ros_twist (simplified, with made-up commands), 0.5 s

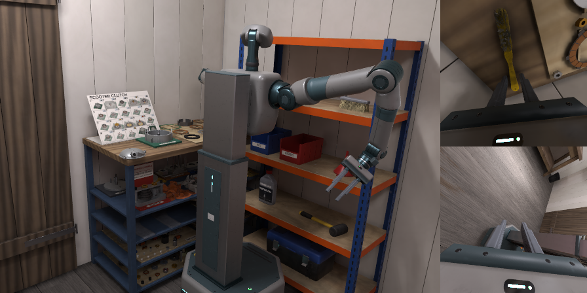R 17 -529 867, -64 30 -71, -31 74 60, 42. L 625 814 889, 10 31 -95, -95 31 0, 34. Base. Camera -1331 -1232 1470, 67 69 -28, 73 -69 4

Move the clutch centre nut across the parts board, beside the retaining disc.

right_twist: {linear: {x: 0.000, y: 0.000, z: 0.000}, angular: {x: 0.00, y: 0.00, z: 0.00}}
right_gripper: {position: 0.043}
left_twist: {linear: {x: -0.139, y: 0.050, z: 0.067}, angular: {x: 0.03, y: 0.00, z: -0.06}}
left_gripper: {position: 0.036}
cmd_vel: {linear: {x: 0.000, y: 0.000}, angular: {z: 0.000}}
